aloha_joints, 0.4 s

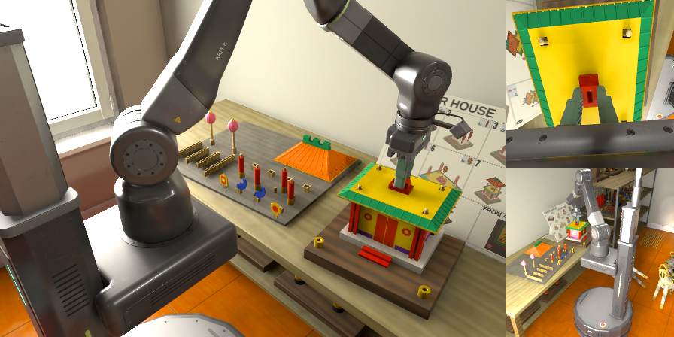R joints 32 42 84 0 54 52, 462 -330 190, 0 0 -100, -100 -9 0, 19. Torso joints 416. Base. Camera -261 -605 651, 61 61 -52, 70 -72 -2
[0.563, 0.741, 1.463, 0.004, 0.934, 0.913, 0.17, 0.416, 0.000, 0.000, 0.000]

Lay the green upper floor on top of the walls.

[0.563, 0.758, 1.467, 0.004, 0.912, 0.913, 0.11, 0.416, 0.000, 0.000, 0.000]
